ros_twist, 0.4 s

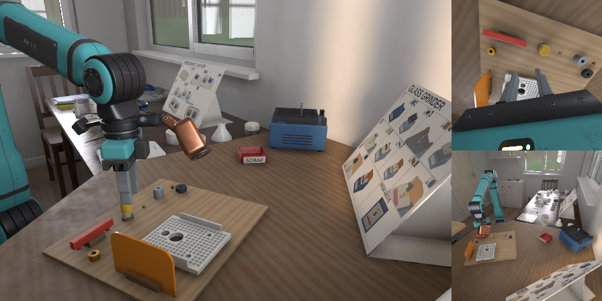R 570 -184 101, 0 0 -100, -22 98 0, 34. Base. Camera 884 -707 414, -21 91 -36, 98 22 0

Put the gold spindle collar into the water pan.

twist: {linear: {x: -0.054, y: -0.150, z: -0.072}, angular: {x: -0.01, y: 0.00, z: -0.32}}
gripper: {position: 0.034}
cmd_vel: {linear: {x: 0.000, y: 0.000}, angular: {z: 0.000}}
